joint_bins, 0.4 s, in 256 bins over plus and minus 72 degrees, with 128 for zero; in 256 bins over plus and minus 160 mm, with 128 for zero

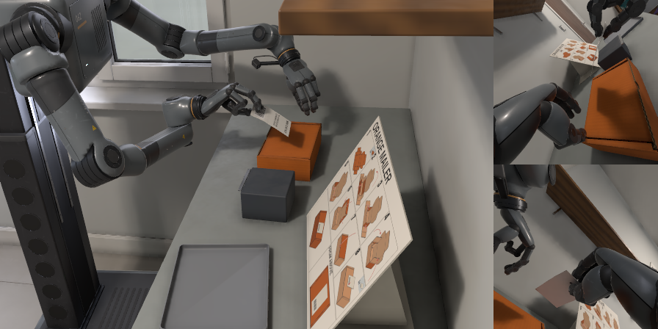R joints 23 21 -71 92 -75 -86 99, 527 1 179, 89 -22 -41, 41 -5 91, 0, tips 18 41 121, 24 55 123, 6 55 123, -14 43 56. L joints 29 36 -23 91 70 -56 -46, 656 134 123, 29 -16 -94, -36 89 -26, 30, tips 17 -24 123, 26 -70 125, 6 -70 125, -13 -40 66. Torso joints 700. Base. Camera 647 -1302 778, -10 86 -50, 99 9 -5

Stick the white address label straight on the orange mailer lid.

138 107 133 99 130 125 130 1 129 129 128 128 128 128 128 128 128 128 128 128 128 128 128 128 128 128 128 80 128 128 128 128 128 128 128 128 128 128 128 128 128 128 128 128
